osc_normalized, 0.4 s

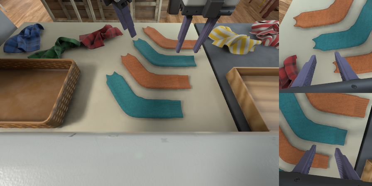R 481 -174 876, 0 1 -100, 0 -100 -1, 54. L 600 44 875, 16 -26 -95, -84 -54 1, 54. Base. Head 0 60. Camera 137 0 1145, 50 0 -87, 0 -100 0

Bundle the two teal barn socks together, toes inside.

[0.155, -0.197, -0.256, -0.008, 0.001, -0.010, 0.27, 0.184, -0.202, -0.263, 0.038, 0.021, 0.001, 0.28, 0.000, 0.000, 0.000, 0.000, 0.000]
